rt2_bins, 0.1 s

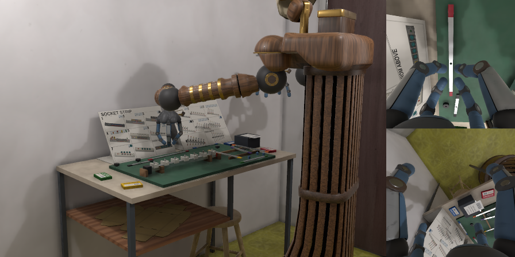R 450 -678 318, 0 0 -100, 0 100 0, 195, tips 0 -110 179, 109 0 179, 0 109 179, -109 0 179. L 750 54 94, 0 0 -100, -83 -55 0, 29, tips 0 24 179, 24 0 179, 0 -24 179, -25 0 179. Base. Camera -612 1918 573, 53 -83 -17, -84 -54 0

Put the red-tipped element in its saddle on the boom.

0 128 128 128 128 128 128 0 128 128 128 128 128 128 128 128 128 128 128 128 128 128 117 128 128 128 216 128 128 128 128 128 128 128 128 128 128 128 128 128 128 128
